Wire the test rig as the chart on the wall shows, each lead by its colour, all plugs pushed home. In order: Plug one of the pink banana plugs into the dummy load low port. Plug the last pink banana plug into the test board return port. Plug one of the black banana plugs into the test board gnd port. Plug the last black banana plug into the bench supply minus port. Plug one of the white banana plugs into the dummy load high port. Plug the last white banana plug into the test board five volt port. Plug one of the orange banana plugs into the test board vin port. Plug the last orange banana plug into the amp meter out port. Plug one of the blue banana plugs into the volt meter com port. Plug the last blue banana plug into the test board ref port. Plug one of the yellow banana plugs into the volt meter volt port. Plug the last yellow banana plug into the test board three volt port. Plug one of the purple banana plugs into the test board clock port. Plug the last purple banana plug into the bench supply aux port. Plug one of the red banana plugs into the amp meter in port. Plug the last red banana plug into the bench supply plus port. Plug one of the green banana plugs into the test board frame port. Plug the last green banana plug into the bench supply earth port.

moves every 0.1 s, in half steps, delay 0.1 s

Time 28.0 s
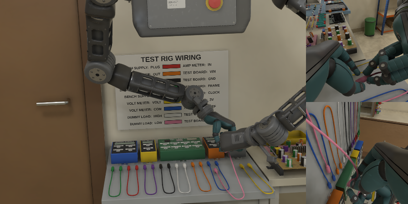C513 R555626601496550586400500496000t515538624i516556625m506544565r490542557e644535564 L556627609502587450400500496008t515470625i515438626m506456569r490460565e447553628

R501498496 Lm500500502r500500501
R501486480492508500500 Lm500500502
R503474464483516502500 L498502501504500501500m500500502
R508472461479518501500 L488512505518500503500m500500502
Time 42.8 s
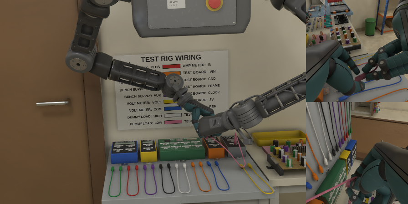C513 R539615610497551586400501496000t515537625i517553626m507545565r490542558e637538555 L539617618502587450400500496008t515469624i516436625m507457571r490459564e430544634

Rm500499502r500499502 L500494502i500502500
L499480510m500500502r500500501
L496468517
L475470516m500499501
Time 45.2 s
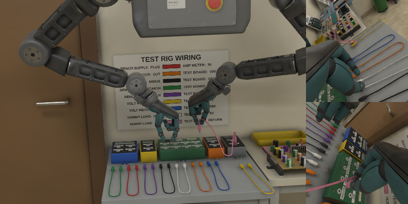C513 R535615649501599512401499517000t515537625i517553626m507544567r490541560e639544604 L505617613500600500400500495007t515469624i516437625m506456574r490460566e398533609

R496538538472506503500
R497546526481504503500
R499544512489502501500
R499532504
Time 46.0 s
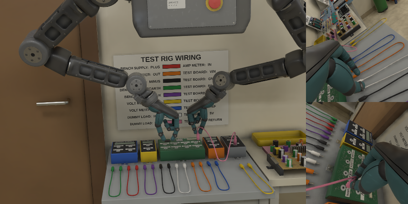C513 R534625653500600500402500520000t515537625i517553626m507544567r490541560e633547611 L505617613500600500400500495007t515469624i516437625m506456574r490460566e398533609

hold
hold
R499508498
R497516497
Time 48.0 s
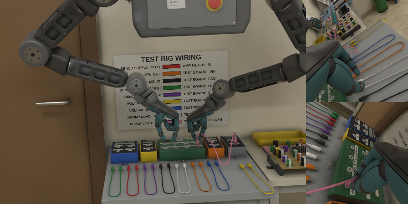C513 R534633654499600501402499520000t514536625i516553626m507544566r490542559e630549611 L505617613500600500400500495007t515469624i516437625m506456574r490460566e398533609

Rm500500499
Rr500500499 L499500498
hold
Ri501491497
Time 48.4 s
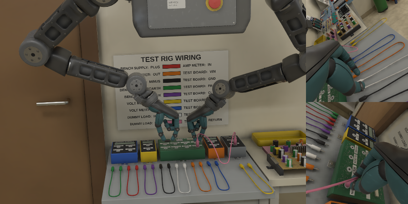C513 R533633654499600501402499520000t514535625i517552626m507544566r490542558e630549611 L505617613500600500400500495007t515469624i516437625m506456574r490460566e398533609

R506518493t501505499i500496499
R501508496t501500500i500501500r500500501
R500502498t500498500i500503500
R500502498t500496500i500505500
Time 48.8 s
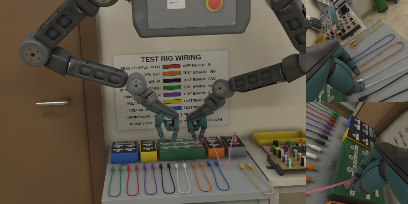C513 R533632654500600500402500520000t514534625i517552626m507544566r490542558e630549612 L505617613500600500400500495007t515469624i516437625m506456574r490460566e398533609

R500484500t501489499i499515499m500500503r500499502 L500500506
R501456502t501488499i498521499m500499505r500499504 L500502515
R499428496506500500500t501495499i499514497m500500506r500499505 L500504525
R494414476517496498500t500501500i499504500m499500505r500499505 L499506529
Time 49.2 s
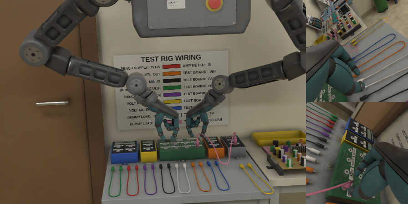C513 R533624654500600502402500520018t515523624i515570625m507544570r490541562e633547611 L505617616500600500400500495007t515469624i516437625m506456574r490460566e399533611

R490430442528494497500i499497501 L499508529
R488458416534492496500t500502500i500497501m500500502 L499510529
R487482399536492497500r500500501 L499512529
R486492395538492497500m500500501 L497516526
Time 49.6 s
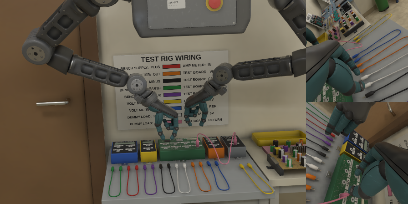C513 R531613639501597524401498514014t515526624i515568626m506544574r490540566e638547598 L505619622500600500400500496007t515469624i516437625m506456574r490460566e400532614

R486496395538492497500 L498520524
R486496395538492495500 L499522520
R487498398540492496500 L499524518
R487498398540490496500 L500526516
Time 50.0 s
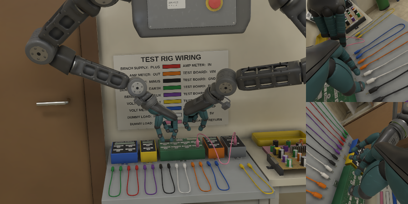C513 R528612618501587550400497508014t515527624i515568626m506544574r490540566e637546573 L505624627500600499400500496007t515469624i516437625m506456574r490460566e402533617

R481498398540490496500 L500528515
R469500403540492496500e462480397 L501530513
R448500421538492495500 L498532508502502500500
R425502448538490495500 L499530506
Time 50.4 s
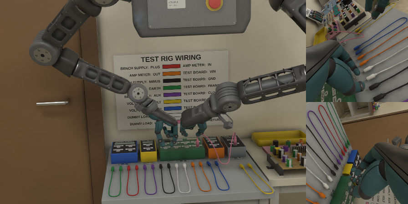C513 R522611599500570571400498502014t515527624i515568626m506544574r490540566e629543552 L505630629500600500400500496007t515469624i516437625m506456574r490460566e404535619

R415514476538490495500 L499530506
R423530495534492496500 L499528506
R447538505523494498500 L499524504
R477538511 L501516504
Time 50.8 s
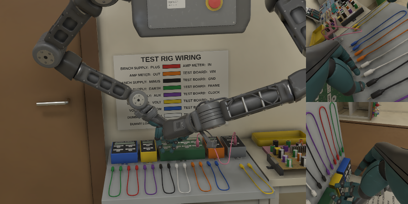C513 R506615597497552586400501496014t515527624i515568626m506544574r490540566e614551551 L504636630499600500400499497007t515469624i516437625m506456574r490460566e407537620

R496528507 L502508500
R501514502500500500500 L500504500
hold
R500500500
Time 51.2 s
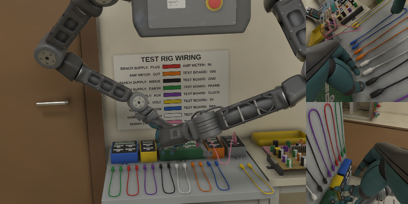C513 R506619598497551586400501496014t515527624i515568626m506544574r490540566e613553553 L504637630500600500400500496007t515469624i516437625m506456574r490460566e407537620

hold
L504516499
L507540496
L508550494499500498500
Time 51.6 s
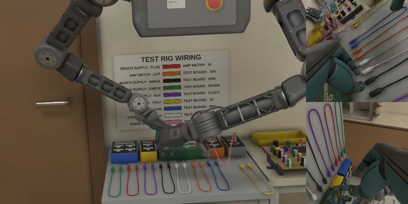C513 R506619598497551586400501496014t515527624i515568626m506544574r490540566e613553553 L505641630499600500400499496007t515469624i516437625m506456574r490460566e409539620

L505544495
L500532500
L500520500
L500512500
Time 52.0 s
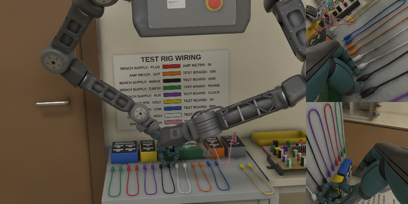C513 R506619598497551586400501496014t515527624i515568626m506544574r490540566e613553553 L506648630501600500400501496007t515469624i516438625m506456574r490460566e413542621

hold
Lt500497499i500502499
Lt501492498i501507498m500500497r500499498
Lt501490498i501508498r500500497
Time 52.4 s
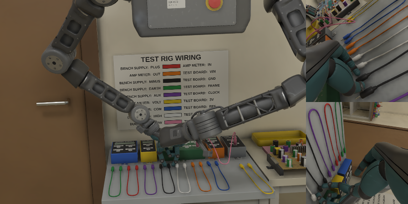C513 R506619598497551586400501496014t515527624i515568626m506544574r490540566e613553553 L506648630500600500400500496004t515468623i516441624m506456573r490460565e413542621

Lm500500497r500500497
Lm500500497r500500497
Lt500493498i501505498m500500497r500500497
L500496498i501506498m500500497r500500497
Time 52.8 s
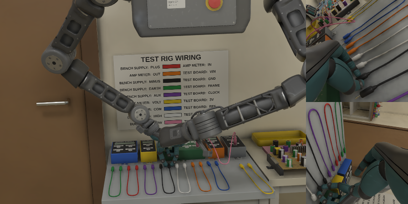C513 R506619598497551586400501496014t515527624i515568626m506544574r490540566e613553553 L506648630500600500400500496001t516465623i516443624m506456569r490460561e413542621

R501502502 L500484498m500500497r500499497
R500504506 L501470496496500499500m500500497r500499497e489482512
R502504509 L500460494488500499500m500500497
R502504509502500500500 L502456490480500499500m500500497r500499498
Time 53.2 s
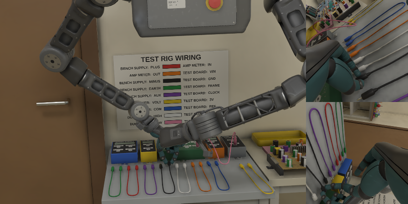C513 R506620599497551586400501496014t515527624i515568626m506544574r490540566e613553554 L506643629501600496400501496000t515465623i516443624m506456565r490459558e411539623

R502504509 L503458482471500499500
R502504509 L502462478467500500500
R501504511500500502500 L499464479465498499500e514460551
R502504509 L500468477465498499500e506478524
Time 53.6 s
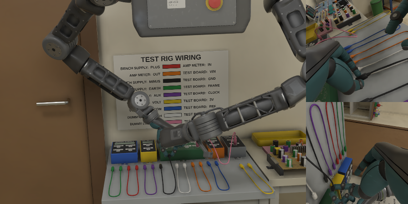C513 R506620601497550586400500496014t515527624i515568626m506544574r490540566e613554555 L506635624501597475400500496000t515465623i516443624m507456563r490458556e413529635

R502504507 L504468470463500499500e499494504
R503504505 L505470472468500498500e494504492
R502504507 L504474478472500497500e491508487
L500482484480500497500
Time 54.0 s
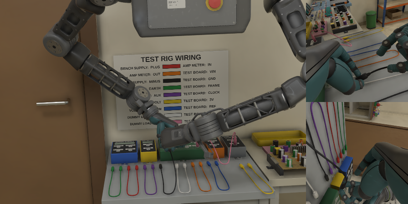C513 R507621602496550586400500496014t515527624i515568626m506544574r490540566e613555556 L506628618502589454400500496000t515465623i516443624m507456563r490458556e412529635

R500502502
hold
R500500500
hold
R498506514t500504500i500494500
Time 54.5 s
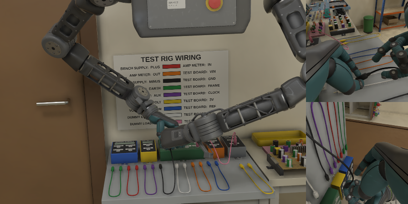C513 R507621602496550586400500496014t515527624i515568626m506544574r490540566e613555556 L506627617503587450400501496000t515465623i516443624m507456563r490458556e412530634

R496518538
R495520544t500504500i500493500
R497512526t500504500i500493500
Rt500504500i501493500
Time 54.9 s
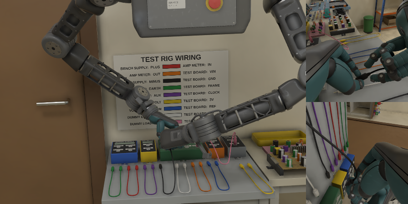C513 R506624609496550586400500496006t515531624i515561626m506544574r490540566e611557559 L506627617503587450400501496000t515465623i516443624m507456563r490458556e412530634

Rt500504500i501493499
Rt500504500
Rt500504500i500499499 Lt502494498m500499499r500499499
Rt500504500
